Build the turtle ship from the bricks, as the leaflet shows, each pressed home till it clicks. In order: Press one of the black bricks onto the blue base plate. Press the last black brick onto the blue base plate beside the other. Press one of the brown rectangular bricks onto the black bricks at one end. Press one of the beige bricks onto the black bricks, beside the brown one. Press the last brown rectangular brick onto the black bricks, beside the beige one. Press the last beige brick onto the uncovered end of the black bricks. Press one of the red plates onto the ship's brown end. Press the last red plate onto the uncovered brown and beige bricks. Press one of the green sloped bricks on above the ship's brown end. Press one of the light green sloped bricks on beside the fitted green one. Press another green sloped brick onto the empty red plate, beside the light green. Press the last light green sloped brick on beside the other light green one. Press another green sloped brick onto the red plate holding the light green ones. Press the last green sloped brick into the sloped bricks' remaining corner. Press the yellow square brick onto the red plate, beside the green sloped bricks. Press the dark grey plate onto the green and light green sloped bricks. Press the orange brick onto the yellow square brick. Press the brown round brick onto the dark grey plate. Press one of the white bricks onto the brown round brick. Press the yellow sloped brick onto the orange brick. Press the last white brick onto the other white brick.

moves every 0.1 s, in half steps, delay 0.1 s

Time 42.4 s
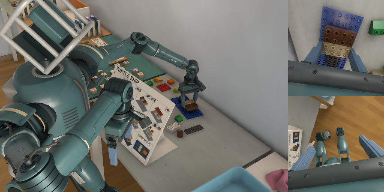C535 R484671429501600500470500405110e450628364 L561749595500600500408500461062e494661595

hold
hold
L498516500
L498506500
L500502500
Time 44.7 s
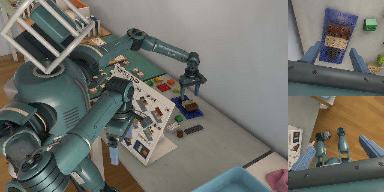C535 R485671429500600500470500405110e450628364 L561739596500600500408500461071e490658598

B484480500
B479474501
B476470501
B475468501
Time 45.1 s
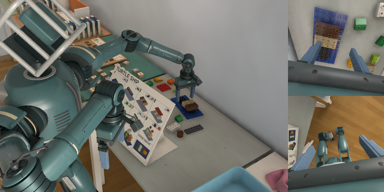C535 R477671424500600500470500405110e442628359 L553739590500600500408500461071e482658593

B477470500
B479474500
B484480500
B490488500
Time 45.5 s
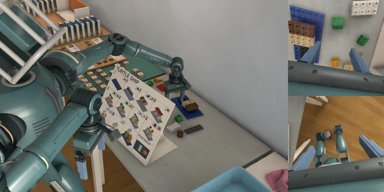C535 R463671415500600500470500405110e428628350 L539739581500600500408500461071e468658583

hold
L502504500500500500500
hold
hold
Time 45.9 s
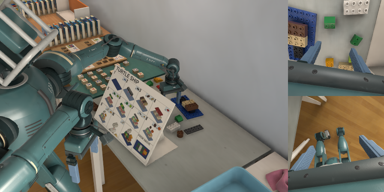C535 R460671413500600500470500405110e425628348 L536739579500600500408500461071e465658581

hold
hold
hold
L498500502
L492500510498496500500
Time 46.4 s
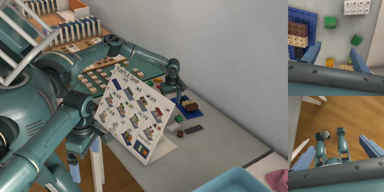C535 R460671413500600500470500405110e425628348 L536739579500600500408500461071e465658581

L474500530496490503500
L453498559496484503500
L432492586495476503500
L417480603496470503500
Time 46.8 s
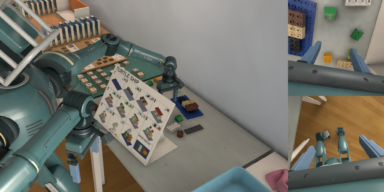C535 R460671413500600500470500405110e425628348 L530739586499600498411498455071e460658584

L407464613498468500500
Re500500500 L403450614502470500500e409482533
L411442604504474499500e421472521
L422438594506476501500e433464514
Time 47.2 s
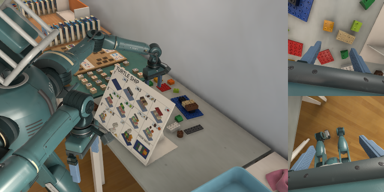C535 R460671413500600500470500405110e425628348 L512732608499600496423497437071e442657592

L443448567506484499500e453472508
L472474530504492499500
L490492510
hold
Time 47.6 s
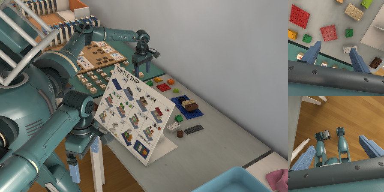C535 R460671413500600500470500405110e425628348 L499721623500600500432500427071e431651595

hold
hold
L489492506500494500505
L473486516500484500500
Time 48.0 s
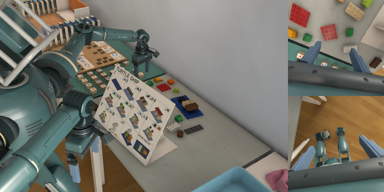C535 R460671413500600500470500405110e425628348 L499721623500600500432500427072e431651595

L439492531500468500500
L410506539500456500500
L385516538500448500500
L375524526500444500500e409478493
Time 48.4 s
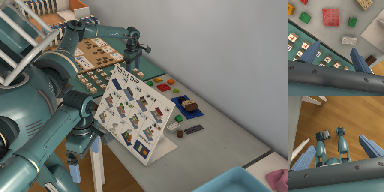C535 R460671413500600500470500405110e425628348 L484721630500600500453500412076e422647595

L372530504500442500500
L373536480500442500500
L381540451498442500500
L395542428498442500500
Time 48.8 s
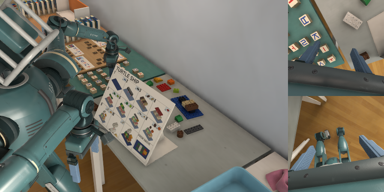C535 R460671413500600500470500405110e425628348 L457728629500600501495501400076e402642592

L416546411500442500500e436470468
L432550400500442500500e455472473
L452554396500444500500e497460484
L466554405498446500500e547446500
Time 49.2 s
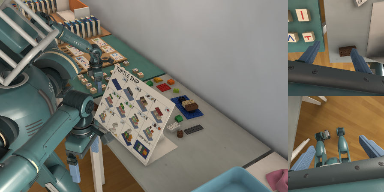C535 R460671413500600500470500405110e425628348 L439738609500600501537501407076e388635585

L479552429498452500500e562466512
L489546459498464500500
L496534482498480500500
L499520494500492500500
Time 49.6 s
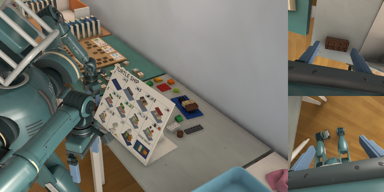C535 R460671413500600500470500405110e425628348 L435748596500600500563500423076e397628587

L502508500
hold
hold
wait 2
L500510498500498500500
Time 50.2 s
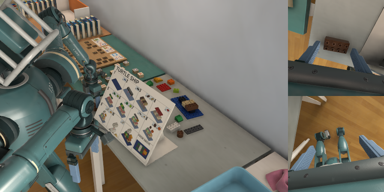C535 R460671413500600500470500405110e425628348 L435750596500600500565500424076e399629588

L500520498
L500522498
L500518500
L500514500
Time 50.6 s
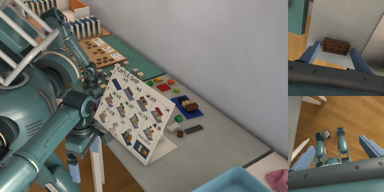C535 R460671413500600500470500405110e425628348 L435753596500600500565500424076e401631589

L500510500
L500504500
hold
L500500500500500498473
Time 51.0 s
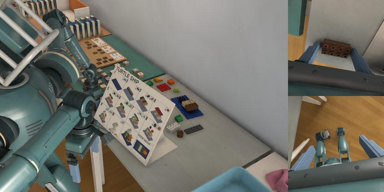C535 R460671413500600500470500405110e425628348 L435755596500600500565500424076e403633590

L500500500
L500500500500500500500
hold
hold
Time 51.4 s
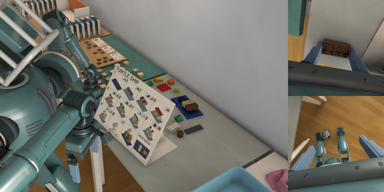C535 R460671413500600500470500405110e425628348 L435755596500600500565500424063e402633590

hold
L501488506500496500500
L506476517500490500500
L516470546500468500500
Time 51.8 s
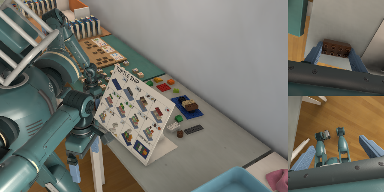C535 R460671413500600500470500405110e425628348 L435754596500600500567500426062e402632590

L530472573500442500500e488510501
L550474592498424500500e504524509
L566476599500414500500e534528517
L581478593500410500500e553528520
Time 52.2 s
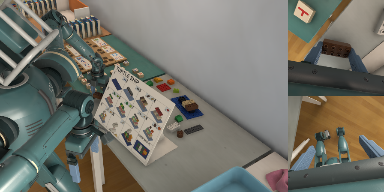C535 R460671413500600500470500405110e425628348 L443748613500600500593500462062e400634590

L591478581500410500500
L602478569500410500500
L610478557502408500500
L607480541502410500500
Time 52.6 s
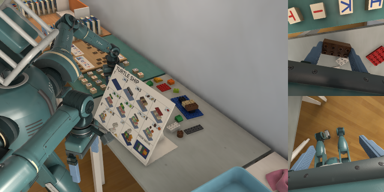C535 R460671413500600500470500405110e425628348 L467742631500600500593500536062e420642594

L596482527500414500500e570534502
L570488514500432500500e549530500
L542494506502456500500e524518499
L519496502502478500500e510508500
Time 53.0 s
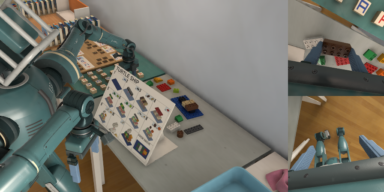C535 R460671413500600500470500405110e425628348 L482740634499600500566501575062e430647594

Le504500499
hold
hold
B500501499
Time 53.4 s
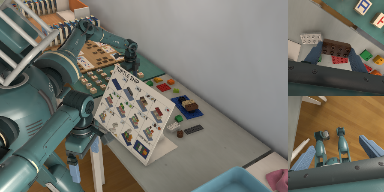C535 R460671413500600500470500405110e425628348 L483740634500600500562500579062e431648594

B499504492
B496509479
B493515464
B491522451
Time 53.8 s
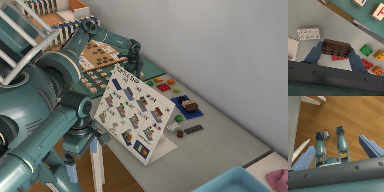C535 R458671413500600500466500406110e422628349 L490739633500600500565500576062e435647595

B490527440
B489530433
B488532429
B488533427
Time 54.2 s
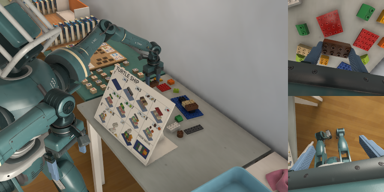C535 R446671414500600500450500414110e401628357 L518740625500600500578500563062e455648597

B489531430
B490528435
B491524444
B492520455
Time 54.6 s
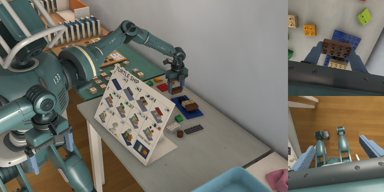C535 R434671418500600500433500426110e378628371 L547740610500600500589500546062e481648595

L500500500499500498500 B494514469
B497507484
hold
hold
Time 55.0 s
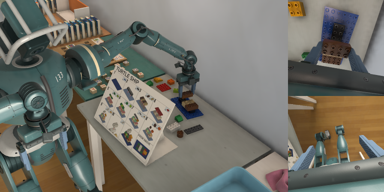C535 R430671420500600500428500431110e368628380 L558740602500600500592500539062e493647593

hold
hold
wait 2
L502506499
L503510497
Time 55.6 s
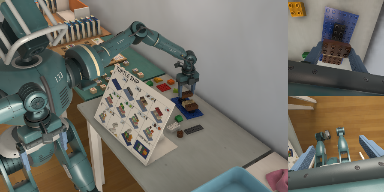C535 R430671420500600500428500431110e368628380 L558740602500600500592500539062e493647593

L503510497501502502500
L502508499
L500504500500500500500
hold
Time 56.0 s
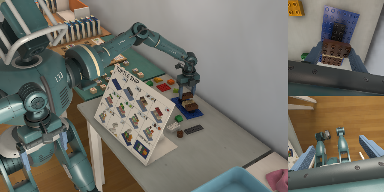C535 R430671420500600500428500431110e368628380 L558742602500600500592500538062e494649592

hold
hold
L498502501
L497504505
L497504505501498502500
